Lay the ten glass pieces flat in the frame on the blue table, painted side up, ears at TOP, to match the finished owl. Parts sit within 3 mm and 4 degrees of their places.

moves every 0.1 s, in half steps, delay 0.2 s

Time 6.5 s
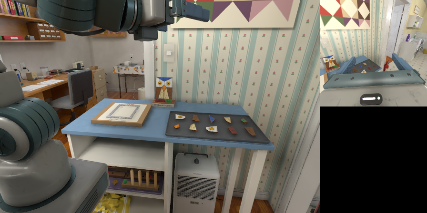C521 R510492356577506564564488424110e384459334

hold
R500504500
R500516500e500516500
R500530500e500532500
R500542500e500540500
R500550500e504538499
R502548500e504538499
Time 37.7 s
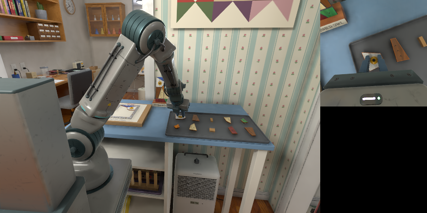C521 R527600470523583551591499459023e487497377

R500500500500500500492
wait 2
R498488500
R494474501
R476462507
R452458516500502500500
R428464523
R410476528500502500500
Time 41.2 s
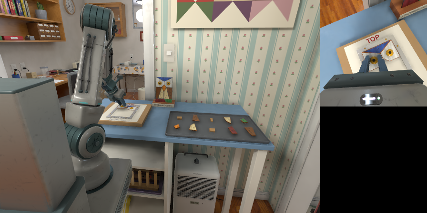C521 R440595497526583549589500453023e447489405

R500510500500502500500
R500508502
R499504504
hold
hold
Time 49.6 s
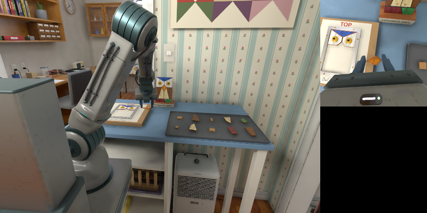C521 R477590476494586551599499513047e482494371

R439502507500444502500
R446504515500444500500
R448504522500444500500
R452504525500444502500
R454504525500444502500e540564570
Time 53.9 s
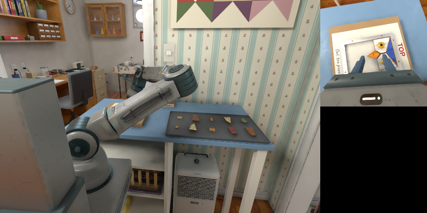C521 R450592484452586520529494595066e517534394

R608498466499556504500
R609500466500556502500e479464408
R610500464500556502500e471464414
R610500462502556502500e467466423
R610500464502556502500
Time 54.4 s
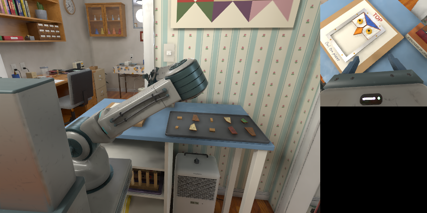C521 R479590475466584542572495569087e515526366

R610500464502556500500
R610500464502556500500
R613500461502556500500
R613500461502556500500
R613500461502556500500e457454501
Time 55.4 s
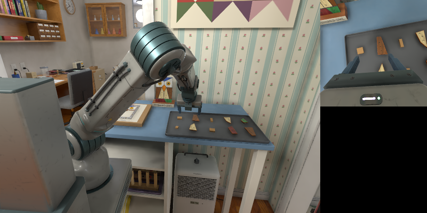C521 R543590453522582554594498465087e494505351

R611500458500556498500
R613500459502558498500
R611500458502558498500
R609500458500558498500
R609504460498558498500
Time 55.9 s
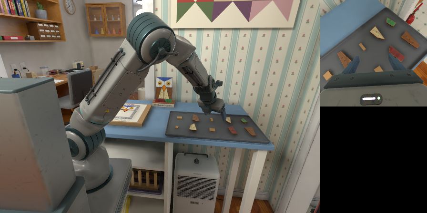C521 R573590442547580537562500422087e493501366

R606506461499556496500
R593512465501550496500
R578516470501542496500
R558524480498534498500
R539528488498526500500
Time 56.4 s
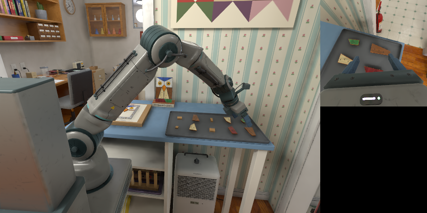C521 R599591432560579514521501402087e499507379

R520526494498516500500
R507520497498508498500
R500510500
R498504502500502500500
hold
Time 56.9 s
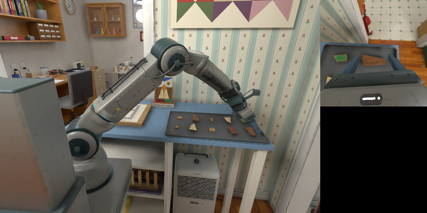C521 R608597428562579501500501400087e504514387

hold
hold
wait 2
R500510502500498500500
R500518502
R500518502
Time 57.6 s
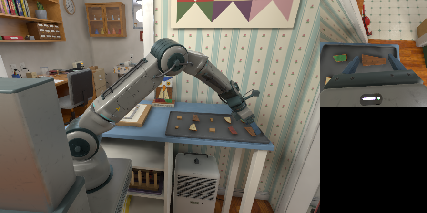C521 R608597429562579500499501400087e504514387

R500512500
hold
hold
R498500500500500500485
hold
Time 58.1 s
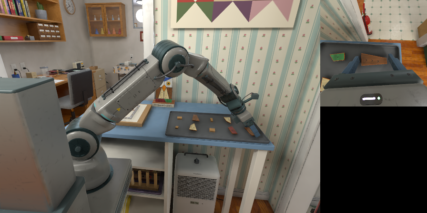C521 R608601429562579501500501400087e505515388

R500498500
R500498500500500500493
hold
R500500500
R500500500500500500504
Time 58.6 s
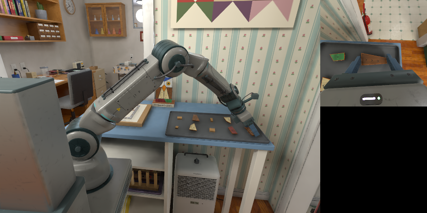C521 R608601429562579501500501400076e505515388

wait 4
R500486500
R493470503
R472458508500502500500
R448456515
R424464523500502500500
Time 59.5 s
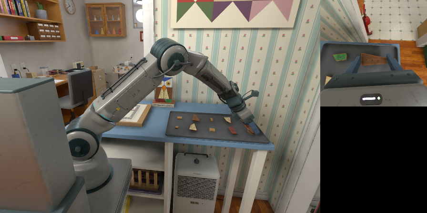C521 R607597429562579500500501400076e504514387

R406476527
R397488531500502502500
R395494531500504502500
R395498531
R395498531500502500500
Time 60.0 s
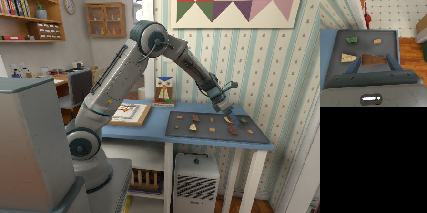C521 R581590437562579499498501400076e486499391

R396500529500502500500
R395500531500504502500
R395500531
R397500531
R397500531500502500500
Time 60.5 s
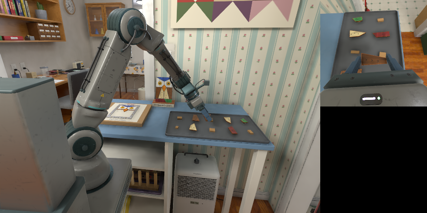C521 R555590444562579498495501400076e472492394

R395500531500504500500
R395500531
R395500531498502502500
R395500531498502502500
R395500531500502500500
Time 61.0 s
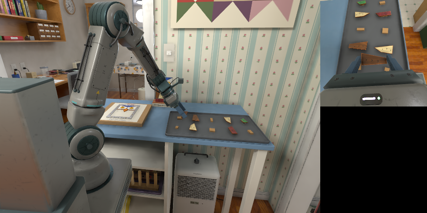C521 R527590452562579497494501400076e459488395

R398500529500502500500
R397500531500504500500e483500511
R395502531
R397500531500502502500
R395500531500502502500
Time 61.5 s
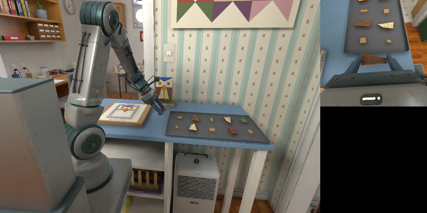C521 R498590461562578495491501400076e452487397

R395500531
R397500531500502500500
R397500531500504500500
R397502531
R395504531e488520547
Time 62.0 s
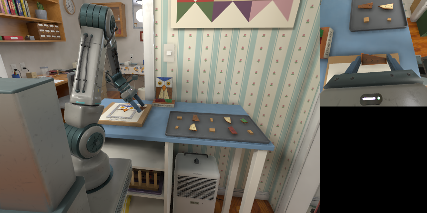C521 R467589470561579494489501401076e446489406

R395506531500502500500
R400510530
R415516525500502500500
R439522518
R467524509
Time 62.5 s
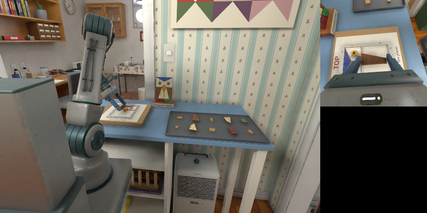C521 R440592477561579493487501401076e441495420

R487520503
R496510501
hold
hold
hold
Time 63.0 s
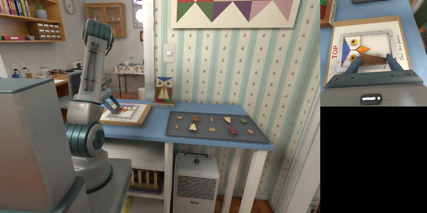C521 R435596479561579493487501401076e439498424

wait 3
R502504500504502501500
R502510500508502500500
R500510500
R498506500
R500504502
R499502504
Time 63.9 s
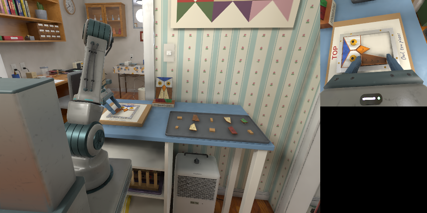C521 R435597479561579495486505401076e439498424

R499500506
hold
hold
hold
R500500498
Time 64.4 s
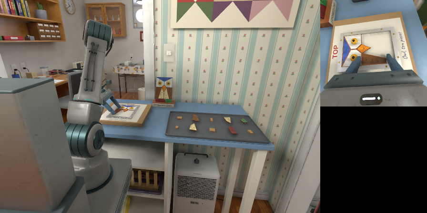C521 R435598480561579495486505401076e439498425

hold
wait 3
R500500500500500500510
R502500500500500500504
hold
R500500500
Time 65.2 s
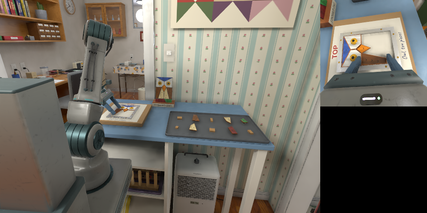C521 R435598479561579495486505401085e439498425

hold
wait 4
R502488500
R506474499
R529468496500502500500
R559468492500502502507
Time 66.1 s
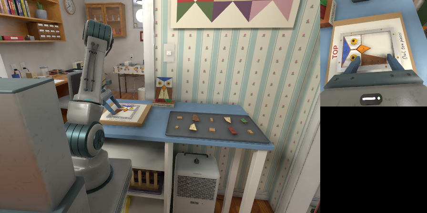C521 R435597480561579495486504401080e439498425

R584476489500502502500e533480462
R596486490500504502500
R601494489
R603496487500504500500
R603498487500504500500
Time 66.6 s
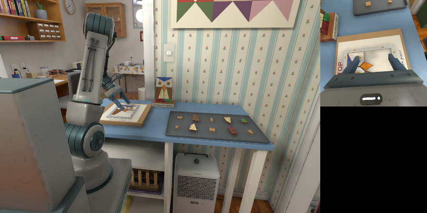C521 R452590478560580493484504401087e445493416

R603500489498504502500
R603500489
R603498487500502500500
R601498487500504500500
R603500489500504502500
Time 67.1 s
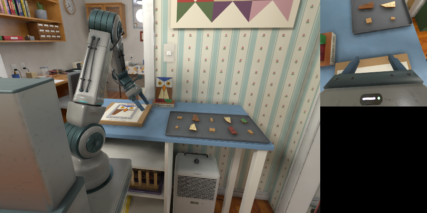C521 R480590475559580490481503402087e452491410

R603502489e540508492
R603500489500502502500
R603500487500504500500
R601500489500504500500
R601502487500504500500
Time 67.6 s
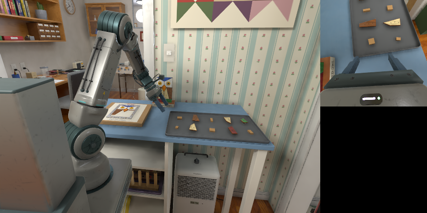C521 R511590471557581488477502403087e463493408

R603504487
R601508489500502502500
R596514490500504502500
R580524490
R557530492
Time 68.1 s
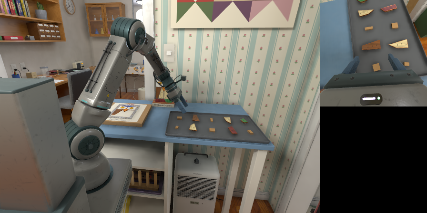C521 R536591468556582486475501403087e472497408

R529526496500500500500
R510520500
R500512500
hold
hold
